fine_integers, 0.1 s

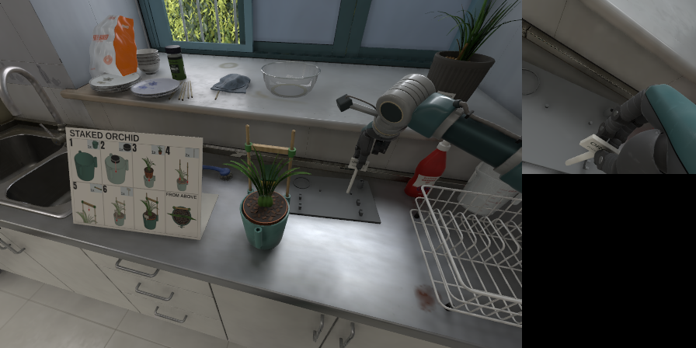R 602 -313 217, -9 9 -99, 91 -40 -12, 0, tips 15 38 124, 24 53 125, 6 53 125, -10 43 56, -22 42 51. Base. Head -5 40. Camera 139 -12 588, 76 -6 -64, -8 -100 0
60217,-31283,21740,-25226,-16453,405,22,1495,3763,12398,2370,5270,12522,576,5299,12525,-976,4315,5570,-2200,4175,5096,0,0,0,-787,6969

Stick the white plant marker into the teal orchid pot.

56445,-27635,23684,-24933,-16103,567,0,1680,5150,11905,2210,4649,12307,541,4632,12208,-985,4339,5556,-2168,4175,5094,-1,-17,-2,-810,6969
